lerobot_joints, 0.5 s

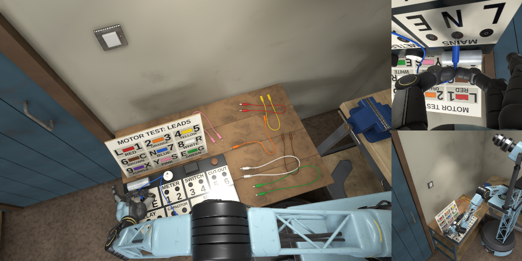R joints -82 64 3 78 -65 58 44, 351 770 116, 74 -5 -67, 7 100 0, 0, tips 0 -14 158, 30 102 173, 0 6 161, -30 101 173. Torso joints 521. Camera 108 483 1172, 42 0 -91, -14 -99 -6
{"j1.pos": -81.9, "j2.pos": 64.4, "j3.pos": 2.9, "j4.pos": 77.5, "j5.pos": -65.0, "j6.pos": 58.3, "j7.pos": 43.7, "grip.pos": 0, "thumb_x.pos": 0.0, "thumb_y.pos": -14.0, "thumb_z.pos": 158.0, "index_x.pos": 30.3, "index_y.pos": 102.2, "index_z.pos": 172.6, "middle_x.pos": 0.0, "middle_y.pos": 6.1, "middle_z.pos": 161.3, "ring_x.pos": -30.3, "ring_y.pos": 101.5, "ring_z.pos": 172.9, "t1.pos": 521.5}

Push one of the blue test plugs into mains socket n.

{"j1.pos": -82.8, "j2.pos": 65.4, "j3.pos": 2.9, "j4.pos": 77.0, "j5.pos": -64.8, "j6.pos": 58.5, "j7.pos": 44.5, "grip.pos": 0, "thumb_x.pos": 0.0, "thumb_y.pos": -10.8, "thumb_z.pos": 156.0, "index_x.pos": 30.3, "index_y.pos": 101.6, "index_z.pos": 172.8, "middle_x.pos": 0.0, "middle_y.pos": 0.0, "middle_z.pos": 157.3, "ring_x.pos": -30.3, "ring_y.pos": 101.7, "ring_z.pos": 172.7, "t1.pos": 521.4}
